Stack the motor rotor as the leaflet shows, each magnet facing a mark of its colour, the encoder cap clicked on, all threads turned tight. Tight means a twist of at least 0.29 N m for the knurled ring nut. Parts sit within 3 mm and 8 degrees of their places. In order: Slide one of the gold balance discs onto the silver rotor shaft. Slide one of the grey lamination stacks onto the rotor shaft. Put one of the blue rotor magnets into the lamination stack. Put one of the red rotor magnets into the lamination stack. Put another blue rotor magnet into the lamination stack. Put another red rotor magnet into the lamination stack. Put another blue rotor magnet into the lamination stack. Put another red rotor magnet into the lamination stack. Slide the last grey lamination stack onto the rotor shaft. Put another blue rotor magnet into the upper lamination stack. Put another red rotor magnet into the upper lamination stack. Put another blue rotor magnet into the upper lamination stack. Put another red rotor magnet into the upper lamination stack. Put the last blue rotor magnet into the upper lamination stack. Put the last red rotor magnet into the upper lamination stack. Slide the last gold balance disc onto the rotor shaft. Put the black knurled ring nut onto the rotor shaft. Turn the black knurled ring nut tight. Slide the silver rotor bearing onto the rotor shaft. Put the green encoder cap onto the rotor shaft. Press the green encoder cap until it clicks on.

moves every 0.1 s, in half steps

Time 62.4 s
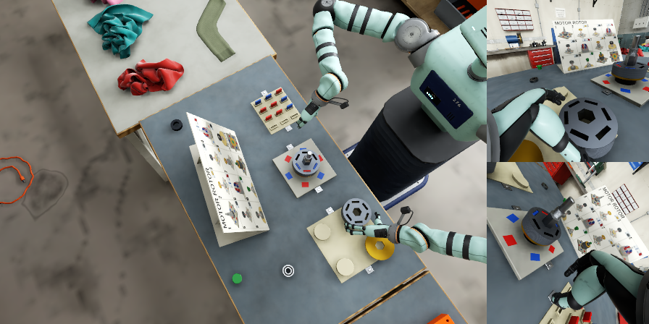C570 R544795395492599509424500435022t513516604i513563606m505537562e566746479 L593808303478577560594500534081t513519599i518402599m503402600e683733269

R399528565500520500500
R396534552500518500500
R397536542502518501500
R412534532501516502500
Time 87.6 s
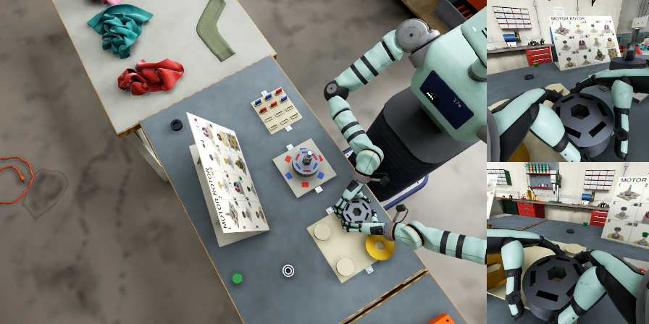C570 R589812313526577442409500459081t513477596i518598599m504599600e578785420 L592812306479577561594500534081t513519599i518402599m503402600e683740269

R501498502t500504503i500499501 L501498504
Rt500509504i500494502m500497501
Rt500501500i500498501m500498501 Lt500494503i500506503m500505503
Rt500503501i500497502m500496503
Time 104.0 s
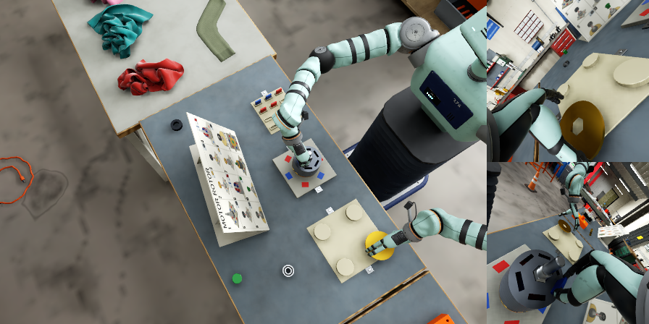C570 R540787351500600500549500413012t514522605i513556605m505538553e560755434 L609809283493600496587508549081t513522596i517399597m503398598e690726269

R501518502
R501510502
hold
hold
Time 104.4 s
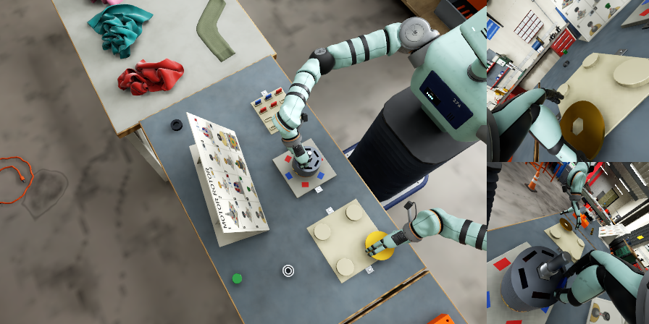C570 R540790351500600500549500413012t514522605i513556605m505538553e560756434 L609809283493600496587508549081t513522596i517399597m503398598e690726269

hold
Rt500506499i500494499
R501496502t499500500i500499500
R501494502t500499500i500501500
Rt500498500i500501500
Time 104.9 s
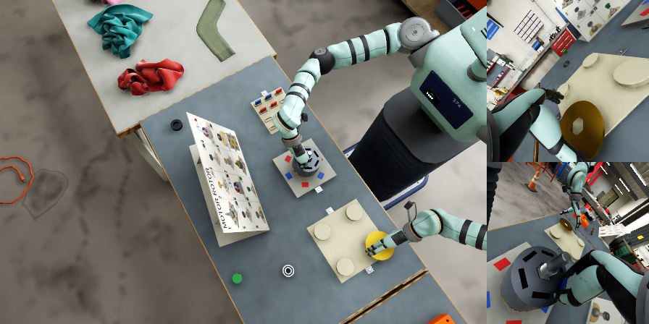C570 R540790351500600500549500413014t513521605i513557606m505537553e560756434 L609809283493600496587508549081t513522596i517399597m503398598e690726269

R503494503t500498500i500502500
R503492505t500498500i500503500
R499482510500504500500t500495500i500505500m500499504
R495476517500510500500t500496500m500499506
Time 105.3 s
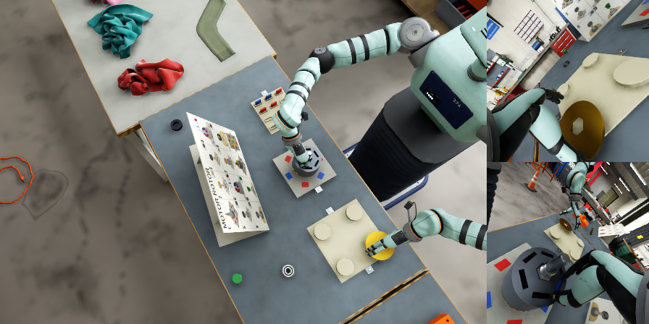C570 R540788352500600500548500412018t513518605i513560606m505537553e560755435 L609809283493600496587508549081t513522596i517399597m503398598e690726269

R487482534501522502500m500499507
R479494552501532502500m500500505
R472502569501542502500m500500504
R465508580501550504500
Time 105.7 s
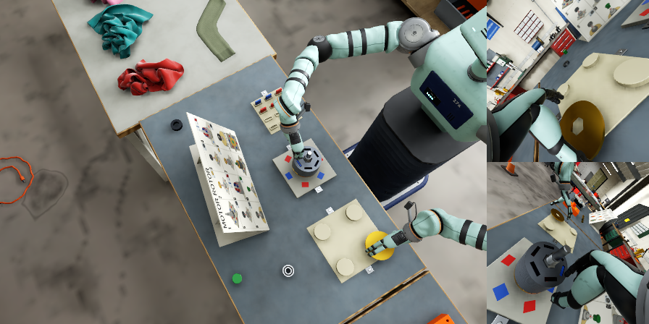C570 R535787362498600501525502403022t513515605i512563606m505536561e559755448 L609809283493600497587508549081t513522596i517399597m503398598e690726269

R464518585501556504500
R463528587501558504500
R463530587501558504500
R461530587501558504500
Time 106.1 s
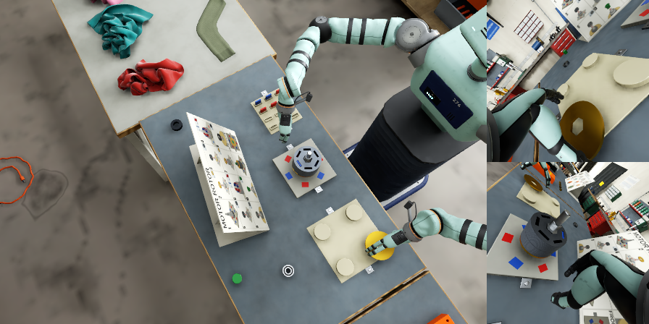C570 R526792381495600503482502402022t513515605i513563606m505536562e562754468 L609809283493600496587508549081t513522596i517399597m503398598e690726269

R461532587503560505500
R463532587503560505500
R464530585502558507500
R465528582502554507500
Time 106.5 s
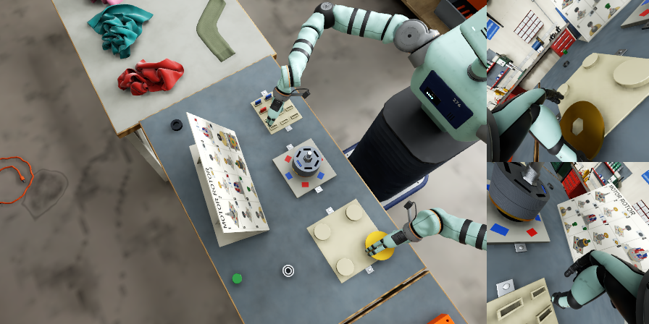C570 R517800401494600507440502420022t513515605i513563606m505536562e568752482 L609809283493600496587508549081t513522596i517399597m503398598e690727269

R470524571501548504500
R475522561501542502500
R478520550501536502500
R483518539501528502500
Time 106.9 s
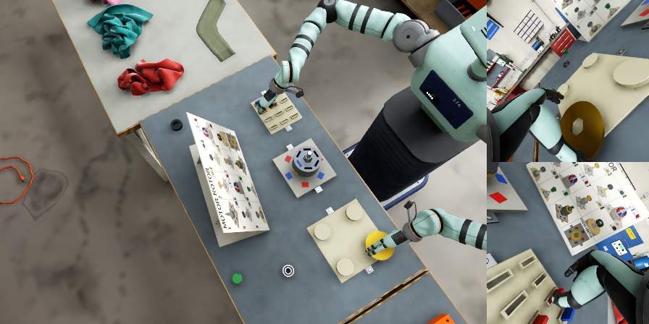C570 R511806414494599510417501444022t513515605i513563606m505536562e571752487 L609809283493600496587508549081t513522596i517399597m503398598e690727269

R491522525501516502500
R499522512501506502500
R501514502
hold
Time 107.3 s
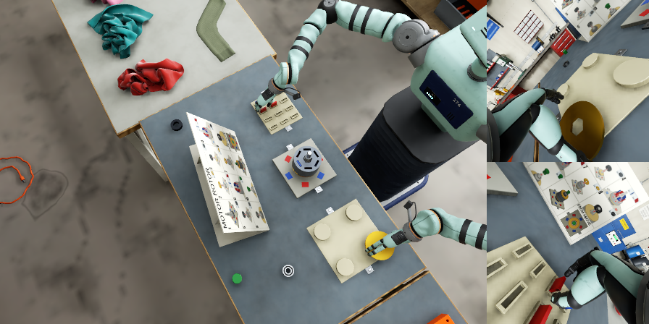C570 R509810418494599511413500450022t513515605i513563606m505536562e571754487 L609809283493600496587508549081t513522596i517399597m503398598e690727269

hold
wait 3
R502496499
hold
hold
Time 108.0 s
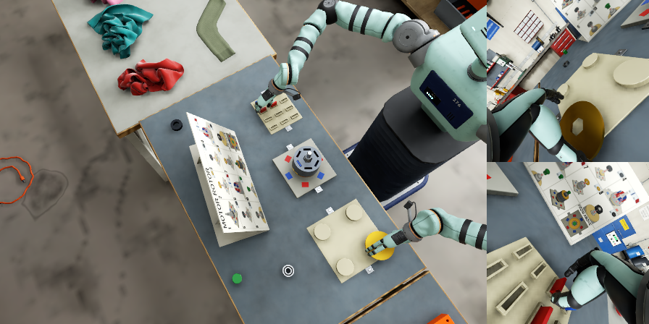C570 R509810417494599511413500450022t513515605i513563606m505536562e571755487 L609809283493600496587508549081t513522596i517399597m503398598e690727269

hold
R504498501500502500500t500506500i500494500
hold
R502498501t499506500i500494500
R502500501t499506500i500493500
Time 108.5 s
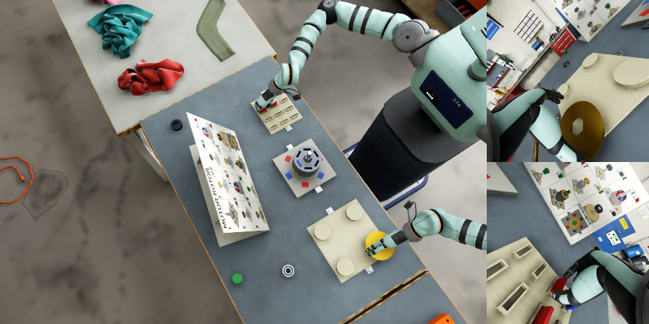C570 R509811417494599511413500451014t513520605i513558606m505536562e571755487 L609809283493600496587508549081t513522596i517399597m503398598e690727269

R502498501t500501500i500495500
R502494501t501504499i501495499
R502480501t501509497i501491497m500500498
R503464497500502500500t501513496i502489496m500500497
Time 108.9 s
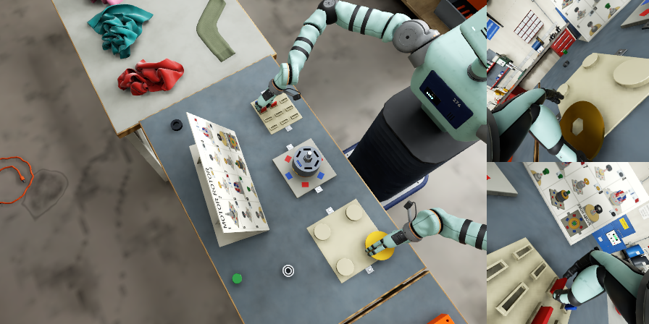C570 R509809417494599511413500451012t513521605i513556606m505536562e571754487 L609809283493600496587508549081t513522596i517399597m503398598e690727269

R507454475500504500500
R512450449500508500500t501511497m500500497
R516452421500514500500m500500497
R520458400500518500500e461504416
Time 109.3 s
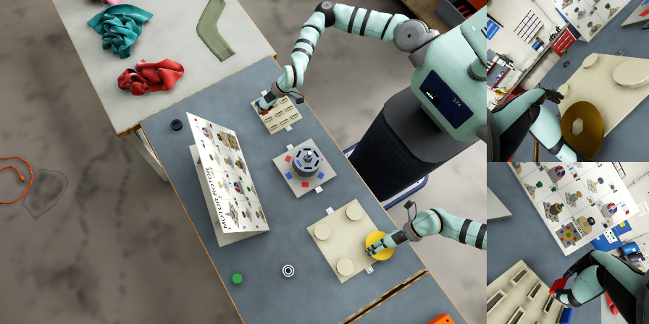C570 R511800407495599511410500456012t513522604i513556605m506536558e567753480 L609808283493600496587508549081t513522596i517399597m503398598e690727269

R522460390500518500500m500500497
R524458390500518500500
R524458390500518500500
R524460390499518502500m500501498
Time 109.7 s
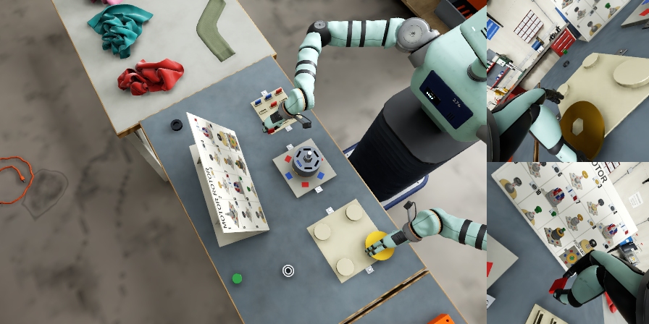C570 R516792382497599512405501470012t513522604i513555605m506536555e560753457 L609809283493600496587508549081t513522596i517399597m503398598e690726269

R524460390499518502500
R526460393500518500500
R540464399500518500500
R560468411499520502500
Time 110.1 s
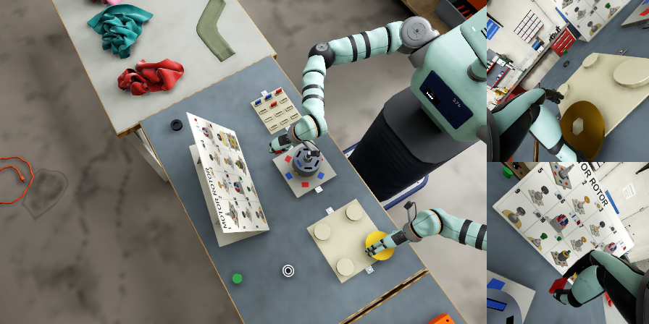C570 R522784358499599513401501484012t513522604i513555605m506537553e560748430 L609809283493600496587508549081t513522596i517399597m503398598e690726269

R580478435498520501500
R594488462498518501500
R586494480500514500500
R569498490500510500500
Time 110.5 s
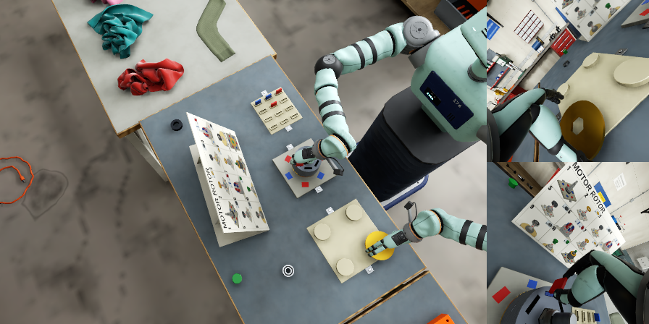C570 R541781347499599512400500497012t513522604i513555605m506537553e563745418 L609809283493600496587508549081t513522596i517399597m503398598e690726269

R547508496500508500500
R523514498
R510508501
hold
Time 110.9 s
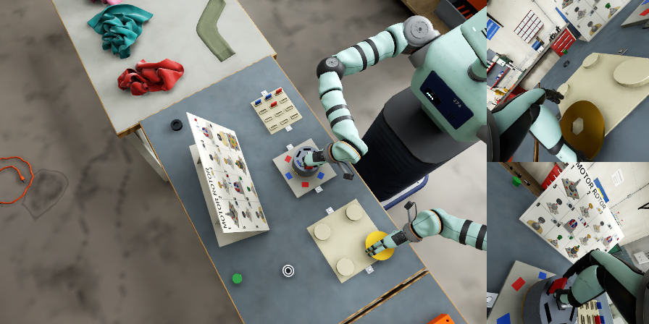C570 R547784346499599512400499500012t513522604i513555605m506537553e564744416 L609809282493600496587508549081t513522596i517399597m503398598e690726269

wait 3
R501498504
hold
hold
R501496504
hold
hold
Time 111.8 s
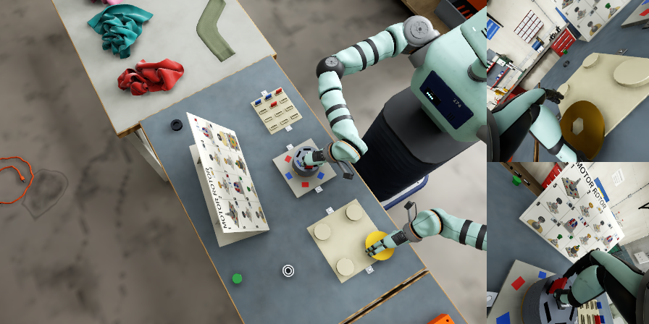C570 R547784346500599512400500500012t513522604i513555605m506537553e564744416 L609809283493600496587508549081t513522596i517399597m503398598e690726269

R501502504500502500500
R501506504502504501500
R501506502
R501504502
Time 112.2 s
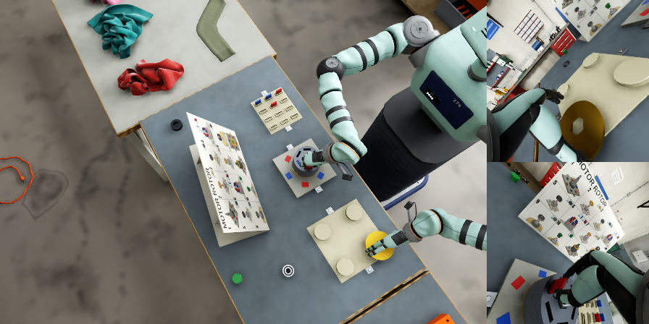C570 R547785346500599513400499502012t513522604i513555605m506537553e564744415 L609809283493600496587508549081t513522596i517399597m503398598e690726269

R501508504
R501512504
R501514502
R501514502
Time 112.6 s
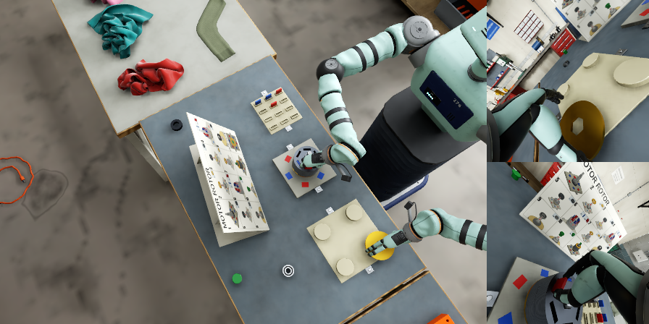C570 R547788347500599514400499502012t513522604i513555605m506537553e564746415 L609809283493600496587508549081t513522596i517399597m503398598e690726269

R501508502
hold
hold
hold
Rt501505499i501495499
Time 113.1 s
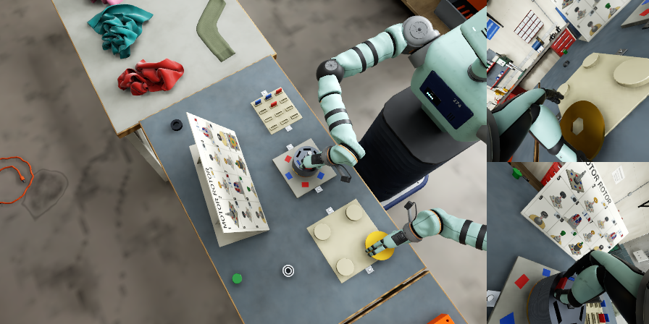C570 R547790346500599513400499502012t513522604i513556605m506537553e564747415 L609809283493600496587508549081t513522596i517399597m503398598e690726269

R501494504t501500500i500499500
Rt500499500i500501500
R501494502t500499500i500502500
R501494502t499498500i500502500
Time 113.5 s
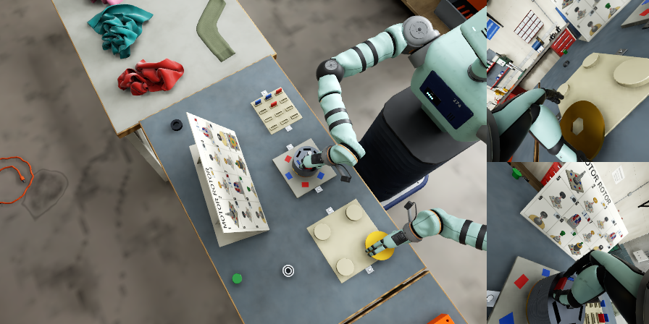C570 R547789347500599513400499502015t513520604i513558605m506537553e564747415 L609809283493600496587508549081t513522596i517399597m503398598e690726269

R499492502t499497500i500502500
R491482504500498500500t500496500i500505500m500499503
R476476504500496500500t500497500m500499506
R449482513500492500500t500498500m500499506
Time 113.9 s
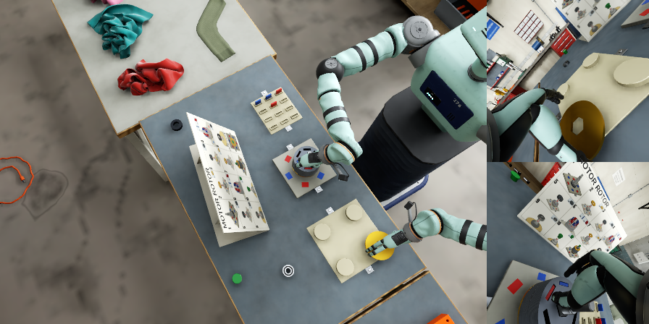C570 R543786347500599514400500500020t513516604i513562606m506536558e564746416 L609809282493600496587508549081t513522596i517399597m503398598e690726269

R427492530500488500500m500500505
R428498563498486499500m500500503
R438498595498484499500m500501502
R445496609499484502500
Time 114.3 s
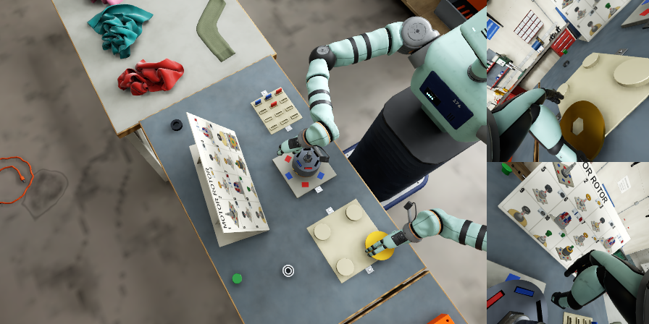C570 R527786362498599513401500488021t513516604i513563606m506537562e560749431 L609809283493600497587508549081t513522596i517399597m503398598e690726269

R447496610500484500500
R447498608500484500500m500500501
R446498605500484500500
R446498605500486500500
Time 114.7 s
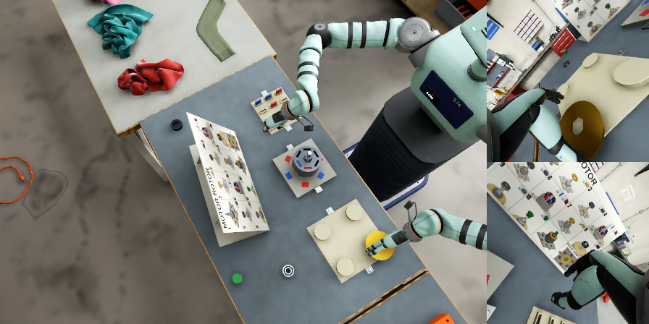C570 R515786385497599512403500476022t513516604i513563606m506537562e559750455 L609809283493600496587508549081t513522596i517399597m503398598e690726269

R445498607500486500500
R446498605500484500500
R450502606501484498500
R458516607500482500500
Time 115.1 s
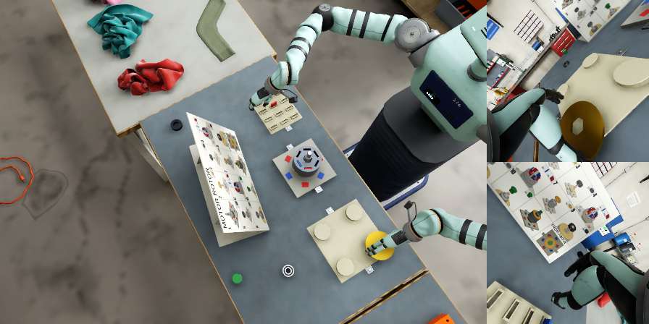C570 R503787409496599512406500465022t513516604i513563606m506537563e564749474 L609809283493600496587508549081t513522596i517399597m503398598e690726269

R470534600500482500500
R495558579500484500500
R516576556500484500500
R521572535500488500500
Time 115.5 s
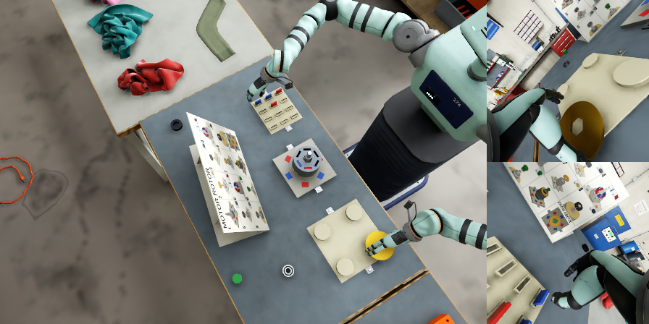C570 R502801425494599511412500453022t513516604i513563606m506537563e571750488 L609809283493600496587508549081t513522596i517399597m503398598e690726269

R519560522498492499500
R513544512
R507528506500498500500
R504514501
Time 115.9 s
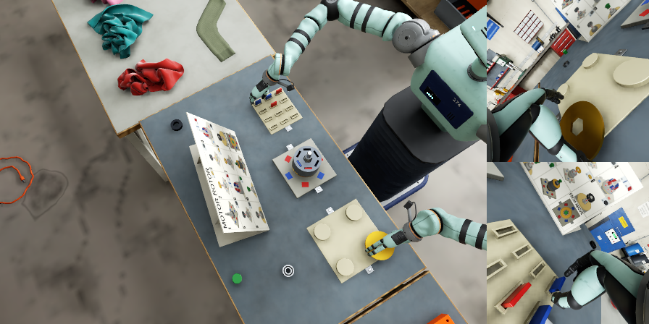C570 R504810427494599510413500450022t513516604i513563606m506537563e574754491 L609809283493600496587508549081t513522596i517399597m503398598e690726269

hold
hold
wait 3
R502496499
R503496497
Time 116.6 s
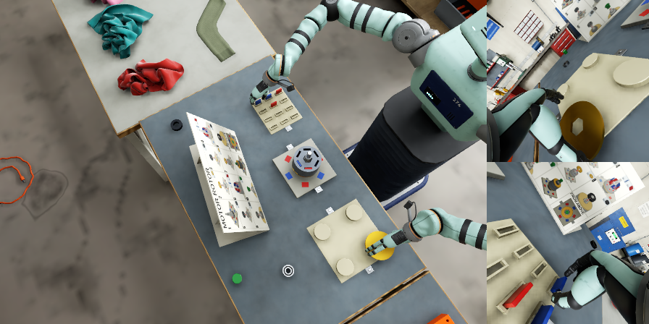C570 R504811427494599510413500451022t513516604i513563606m506537563e574754491 L609809283493600496587508549081t513522596i517399597m503398598e690726269

hold
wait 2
Rt500505500i500495500
R499498502
R499500502t500505500i500494500
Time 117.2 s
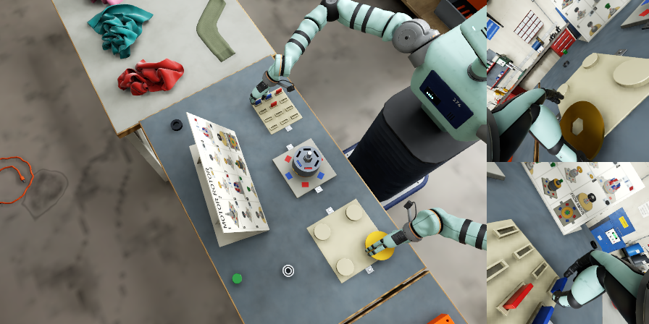C570 R504811427494599510413500451017t513519604i513560606m506537563e573755490 L609809283493600496587508549081t513522596i517399597m503398598e690726269

Rt500504500i500494500
Rt500504500i500494500
R504492501t500502499i500497499
R504478499t500506499i501493498m500500498
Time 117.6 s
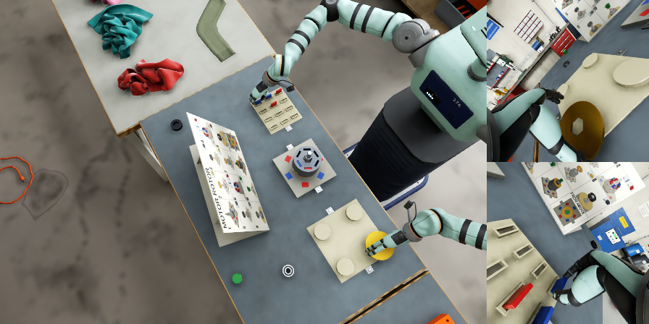C570 R504811427494599510413500451013t513521605i513556606m506537563e574755490 L609809283493600496587508549081t513522596i517399597m503398598e690726269

R507460496500498500500t501511497i502490496m500500497
R527450478500494500500
R551444458500490500500t501512497i501490497m500500497
R573448439500486500500
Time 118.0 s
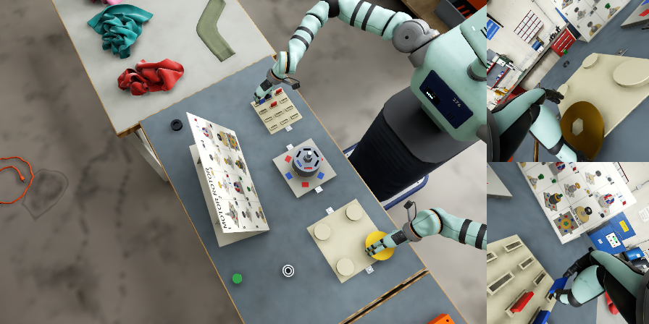C570 R510801422494599510415500447012t513522604i513555605m506537559e573750491 L609809283493600496587508549081t513522596i517399597m503398598e690726269

R589452427500484500500m500500497
R595454420500484500500i501489497
R595452420500482500500
R593454420501482498500m500500497
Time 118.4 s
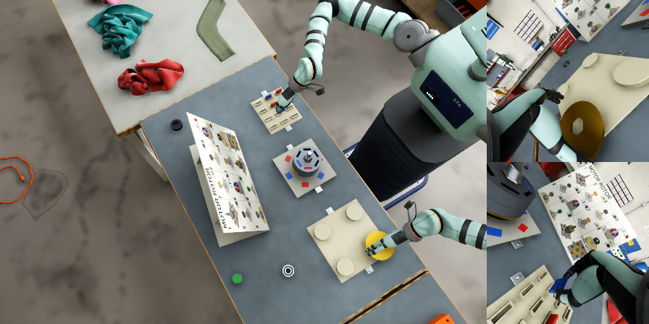C570 R529791405492599509423499437012t513522604i512556605m506537557e571748488 L609809283493600496587508549081t513522596i517399597m503398598e690726269

R595454420501482498500
R595452420498482499500
R593454420498480499500m500501498
R583460411501480498500
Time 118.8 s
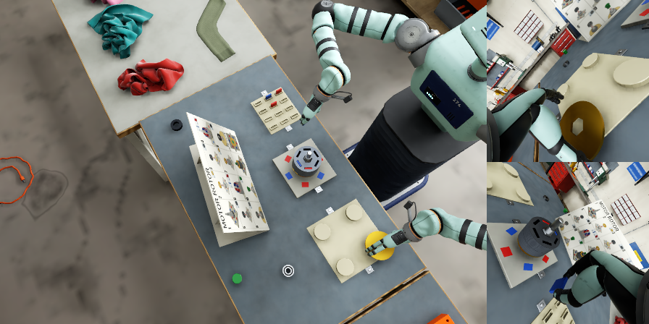C570 R550782387490599508432499426012t513522604i512556605m506537554e564747475 L609809283493600496587508549081t513522596i517399597m503398598e690726269

R567468400501480498500
R537486390500480500500
R507502386498482499500
R490510400498484499500
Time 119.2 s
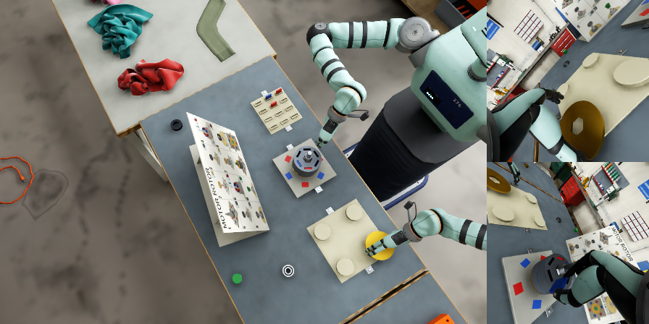C570 R558779363490599508443501417012t513522604i512556605m506538553e558749451 L609809283493600496587508549081t513522596i517399597m503398598e690726269

R486512423498488499500
R488516453498492501500
R494520478498496501500
R498512493
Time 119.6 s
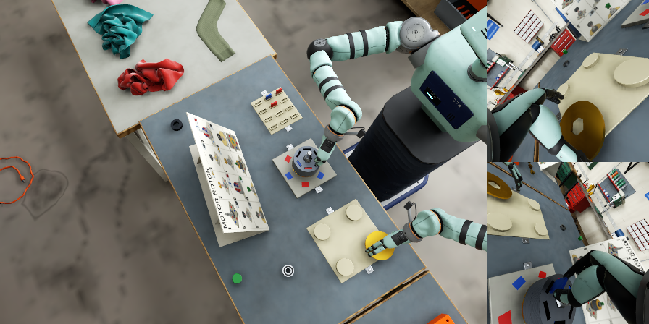C570 R556783351490599507449501414012t513522604i512556605m506538553e559753440 L609809283493600496587508549081t513522596i517399597m503398598e690726269

R498502501
hold
hold
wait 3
R501498504
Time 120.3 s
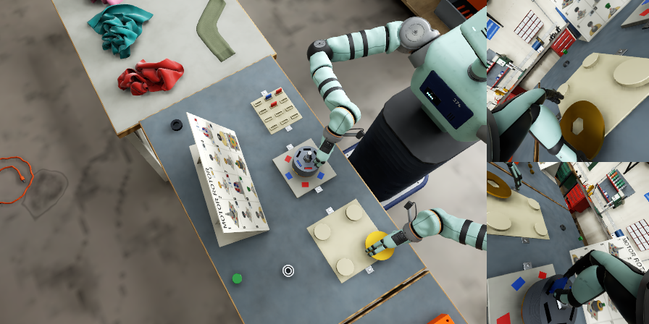C570 R555784351489599506449500414012t513522604i512556605m506538553e559754440 L609809283493600496587508549081t513522596i517399597m503398598e690726269

hold
Rt500511497
hold
hold
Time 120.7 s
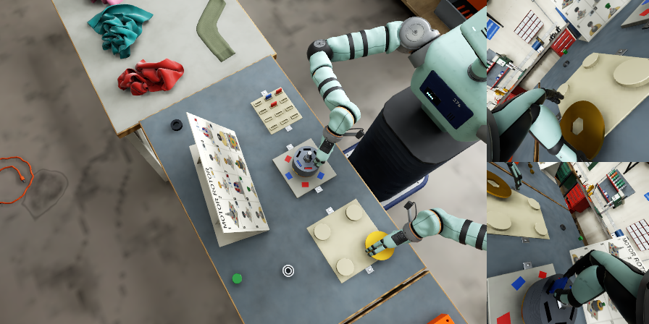C570 R555784351489599506449500414012t513522604i512556605m506538553e559754441 L609809283493600496587508549081t513522596i517399597m503398598e690726269

R501500502501498498500
R501506502501496496500
R499508502
R499506502
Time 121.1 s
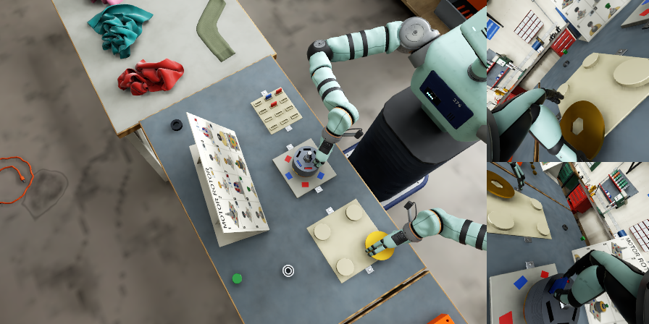C570 R555785351491599507451501413012t513522604i512556605m506538553e559755441 L609809283493600496587508549081t513522596i517399597m503398598e690726269

R501508502
R501512502
R501514502
R501516502
